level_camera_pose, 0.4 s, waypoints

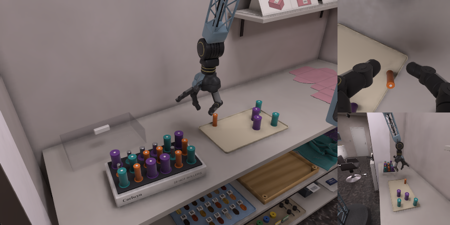R 128 590 998, -6 100 4, -78 -7 62, 41, tips 0 -34 176, 30 124 157, 0 31 178, -30 125 157. Camera 750, -3 52 86, 100 5 0
R532647500494600504422493562041t500500500i500500500m500500500r500500500

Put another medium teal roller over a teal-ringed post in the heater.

R565651520494600504422493562041i500500499
